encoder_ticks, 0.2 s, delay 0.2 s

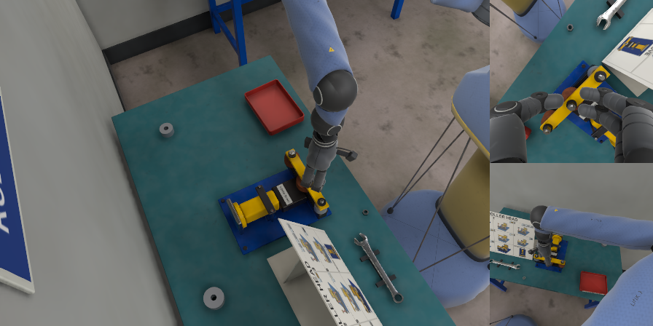R joints 107 36 -110 127 -74 5 137, 594 -129 151, 0 0 -100, 74 67 0, 24, tips 0 -24 158, 15 22 160, -15 22 160. Torso joints 749. Base. Camera 909 352 1182, -11 -50 -86, -93 35 -8
3267,2456,801,3493,1203,2110,3611,24,0,-24,158,15,22,160,-15,22,160,749,0,0,2048

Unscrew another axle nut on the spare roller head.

3285,2473,754,3461,1232,2106,3759,24,0,-24,158,15,22,160,-15,22,160,751,0,0,2048
